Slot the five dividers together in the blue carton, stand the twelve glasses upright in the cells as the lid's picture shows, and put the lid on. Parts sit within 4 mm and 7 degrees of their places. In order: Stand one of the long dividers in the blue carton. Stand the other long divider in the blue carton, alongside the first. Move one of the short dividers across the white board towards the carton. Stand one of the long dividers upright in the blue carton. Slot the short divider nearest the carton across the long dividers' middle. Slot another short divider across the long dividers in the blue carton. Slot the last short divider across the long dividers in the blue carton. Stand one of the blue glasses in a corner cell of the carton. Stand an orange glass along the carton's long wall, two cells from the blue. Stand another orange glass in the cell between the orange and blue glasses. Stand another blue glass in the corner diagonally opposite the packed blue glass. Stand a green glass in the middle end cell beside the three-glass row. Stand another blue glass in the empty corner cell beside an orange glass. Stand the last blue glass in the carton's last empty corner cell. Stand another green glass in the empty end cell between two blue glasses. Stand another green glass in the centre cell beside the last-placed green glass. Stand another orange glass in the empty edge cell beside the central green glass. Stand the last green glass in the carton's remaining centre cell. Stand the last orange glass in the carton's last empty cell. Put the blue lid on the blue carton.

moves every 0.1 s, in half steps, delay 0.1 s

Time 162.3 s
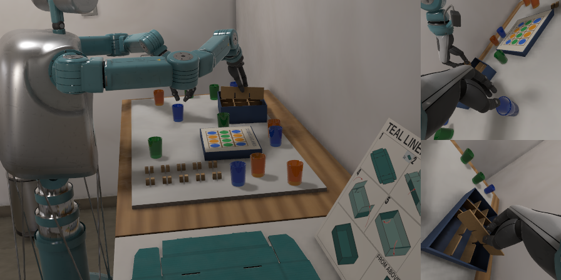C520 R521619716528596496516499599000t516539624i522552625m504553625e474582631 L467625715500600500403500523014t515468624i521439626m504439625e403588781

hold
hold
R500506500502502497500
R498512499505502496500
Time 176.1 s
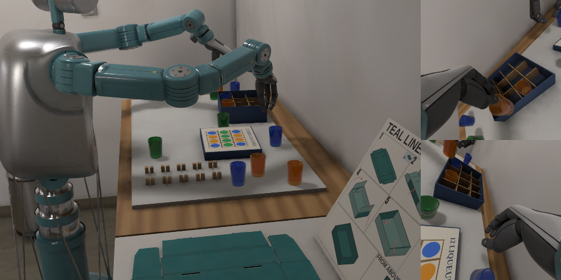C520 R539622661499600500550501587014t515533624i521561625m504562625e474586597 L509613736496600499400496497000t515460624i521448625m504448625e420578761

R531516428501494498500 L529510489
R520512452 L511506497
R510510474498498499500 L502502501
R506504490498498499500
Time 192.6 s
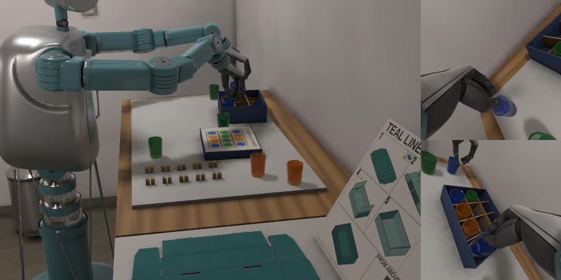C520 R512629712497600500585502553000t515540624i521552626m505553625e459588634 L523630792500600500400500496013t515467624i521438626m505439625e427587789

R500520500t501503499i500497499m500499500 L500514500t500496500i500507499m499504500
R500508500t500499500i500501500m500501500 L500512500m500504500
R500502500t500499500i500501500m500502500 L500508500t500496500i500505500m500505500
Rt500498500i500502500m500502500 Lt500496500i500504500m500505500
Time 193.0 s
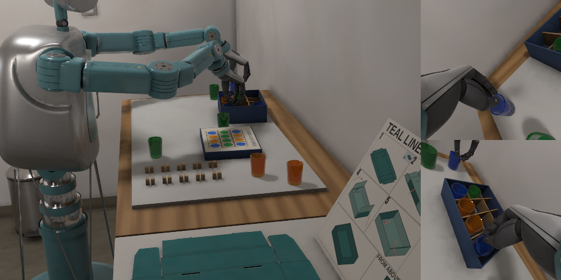C520 R513631712498600500585502553000t515539624i521553626m504554625e459589634 L523632792500600500400500496005t515464624i521445625m504443625e427588789

Rt500498500i500502500m500503500 Li500505500m500505500
Rt500497500i500503500 Lt500496500m500505500
Rt500499500m500501500 Lt500499499i500502499m500500499
R500488500t500496500i500507499m500504500 L500488500t501493498i500504498m500501499
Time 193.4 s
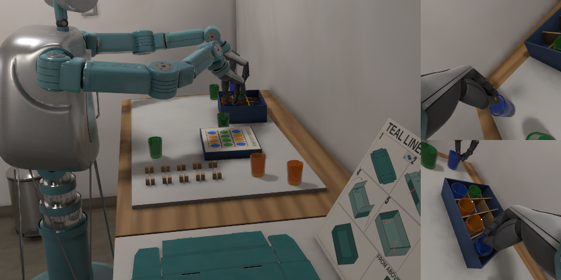C520 R513632711498600500585502553005t515536624i521556626m504557625e459590634 L523632792500600500400500496000t515462625i521448626m504448626e427588789

R500466500 L500466500t501488496i500507497m500502498
R495452493 L496438503501502498500t501487496
R485454482i500502500m500502500 L490412506500508500500i499508497m501504499
R469466465e506484448 L477410512500518500500i499509497
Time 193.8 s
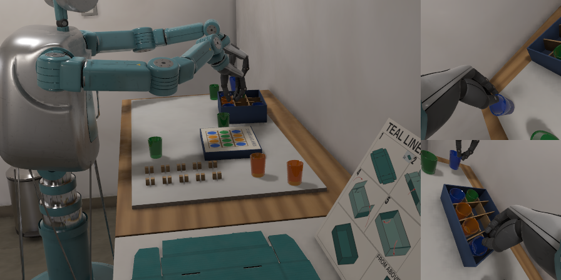C520 R512625711498600500585502553013t514533624i521562625m504560625e459587634 L522624793500600500400500497000t515460624i522448625m504447625e427586790

R452484443t501499500 L465426517500528500500i499509496m501504498e478466527
R438498426501500498500 L455454523500534500500m500504498
R429502419 L451478526500536500500
R427502418 L450496525499538502500
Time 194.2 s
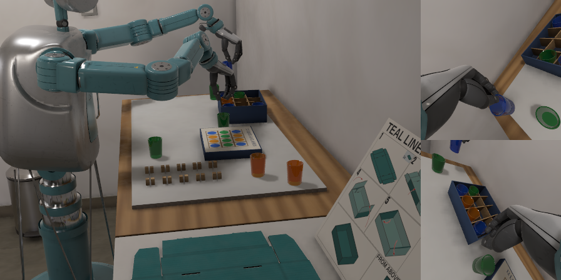C520 R499622696499600501585500553014t515532624i521562625m504561625e459587613 L513610797501600500402501521000t515460624i522449625m504448625e421579797

R428504416 L449502526499540502500
R429508417498498499500 L450500527499540502500
R432514421e467506415 L450498527500538500500
R444516437e470502431 L449500526500538500500t502488495
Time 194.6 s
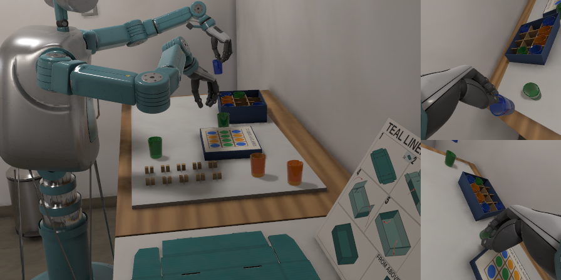C520 R486623681501600500584499554014t515532624i521562625m504561625e455589599 L504610802500600500411500545000t515460624i522449625m504448625e417580800

R462518458 L448504528500538500500
R479514477 L450510527499538502500
L454514525501536503500
L461516520502530501500
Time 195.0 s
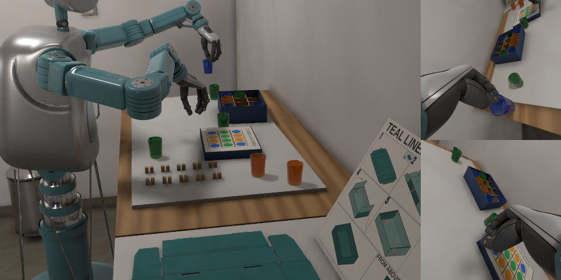C520 R479625673500600500584500554014t515532624i521562625m504561625e450590587 L492612808500600500428500570000t516460624i522449625m504448625e414581803

L473514515500520500500
L486510508499512502500
hold
hold
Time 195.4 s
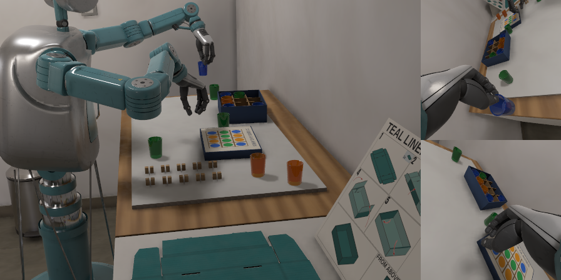C520 R479625673500600500584500554014t515532624i521562625m504561625e450590588 L488614810500600500436500577000t516460624i522449625m504448625e413581803

L500500500
hold
hold
B500502493
B499505480
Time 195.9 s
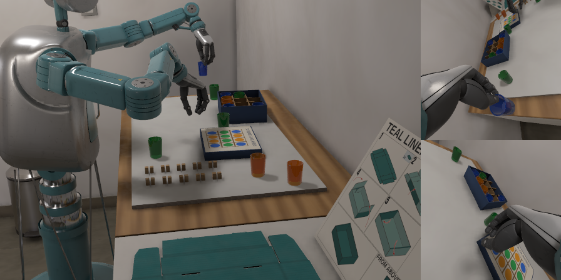C520 R479625673500600500584500554014t515532624i521562625m504561625e450590588 L488614810500600500436500577000t516460624i522449625m504448625e414581803

B498508465
B497511452
B496514441
B496516433
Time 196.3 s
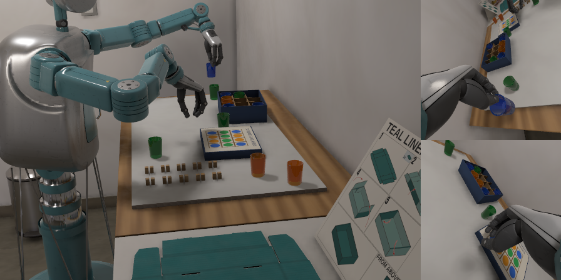C520 R476625662500600500590500544014t515532624i521562625m504561625e434590580 L502614798499600500446500584000t516460624i522449625m504448625e429581799

B496517429
B497517428
B497516429
B497515434
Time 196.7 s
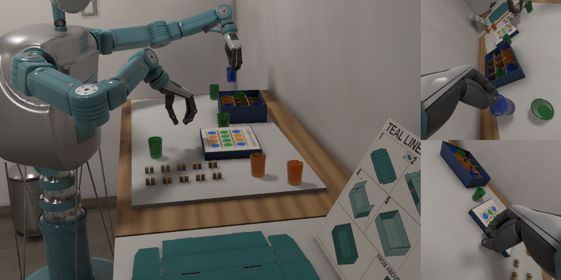C520 R468625647500600500597500526014t515532624i521562625m504561625e415590574 L519614775499600500462500593000t516460624i522449625m504448625e445581791

B497514441
B497511451
B498508464
B498505478
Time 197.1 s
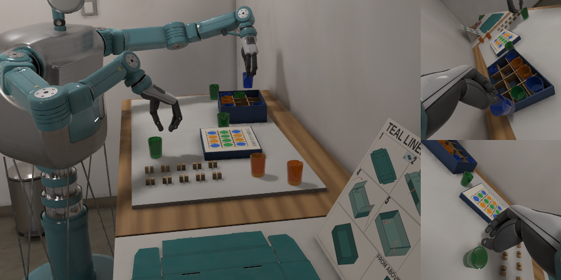C520 R458625633500600500600500508014t515532624i521562625m504561625e392590571 L531614750499600500480500598000t516460624i522449625m504448625e462581779

hold
hold
hold
hold
